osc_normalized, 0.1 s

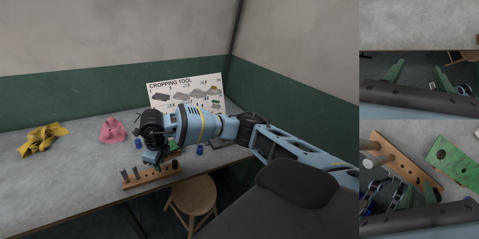R 478 -139 73, 0 -1 -100, 65 -76 1, 22. L 462 330 146, 42 -20 -89, -44 -90 0, 68. Base. Head -32 39. Camera 176 -44 547, 66 -41 -63, -53 -85 0

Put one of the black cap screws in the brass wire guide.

[-0.001, 0.003, -0.006, 0.001, -0.008, 0.006, 0.59, 0.000, 0.000, 0.000, 0.000, 0.000, 0.000, -0.23, 0.000, 0.000, 0.000, 0.000, 0.000]
